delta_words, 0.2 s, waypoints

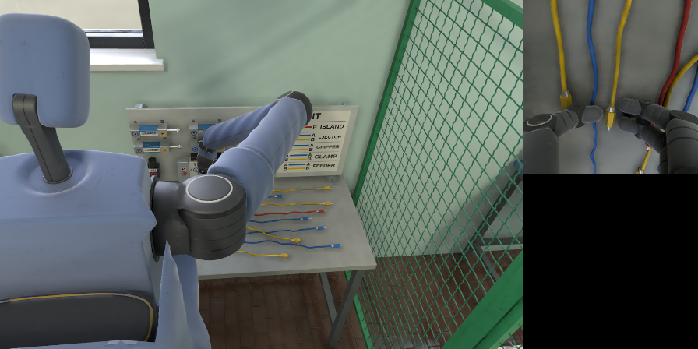R -202 1285 1191, -14 99 -1, 10 0 -99, 22, tips 0 -23 158, 15 21 159, -15 21 160. Base. Camera 1289, 3 68 74, 100 -5 0

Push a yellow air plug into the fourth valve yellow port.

R right 2 down 2 near 1 tipaway 0 close 9t500505500i500496501m500495500 B500500500
